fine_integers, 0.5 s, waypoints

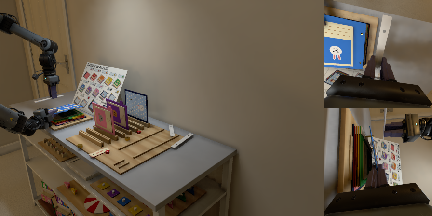R 339 -11 73, 86 50 -2, -5 12 99, 5. L 410 154 113, 0 0 -100, 0 100 0, 19. Base. Camera -174 -1324 555, 67 66 -34, 70 -71 -1
33937,-1123,7292,8017,16288,14872,535,41018,15422,11347,-76,-31398,-13,1918,0,0,0

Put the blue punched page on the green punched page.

33937,-1123,6892,8141,16128,14907,32,41084,15357,11352,-82,-31559,15,1543,11,-5,-2
